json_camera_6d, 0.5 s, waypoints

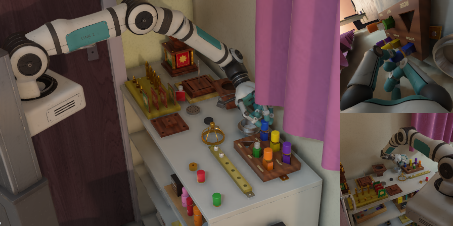R 304 32 1771, 38 85 -37, 83 -13 55, 20, tips 0 -15 145, -22 7 87, -9 -14 111, -14 17 150, -39 -13 146. Base. Camera 1115, -8 -83 -55
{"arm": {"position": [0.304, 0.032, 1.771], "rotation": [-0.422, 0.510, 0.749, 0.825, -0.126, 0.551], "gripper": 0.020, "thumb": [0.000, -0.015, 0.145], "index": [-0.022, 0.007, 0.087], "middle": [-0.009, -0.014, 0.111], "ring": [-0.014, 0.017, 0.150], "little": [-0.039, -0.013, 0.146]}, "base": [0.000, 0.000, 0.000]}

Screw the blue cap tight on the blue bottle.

{"arm": {"position": [0.305, 0.033, 1.770], "rotation": [-0.416, 0.506, 0.756, 0.835, -0.116, 0.537], "gripper": 0.033, "thumb": [0.000, -0.030, 0.144], "index": [-0.020, 0.007, 0.093], "middle": [-0.012, -0.016, 0.105], "ring": [-0.017, 0.025, 0.149], "little": [-0.039, -0.013, 0.146]}, "base": [0.000, 0.000, 0.000]}
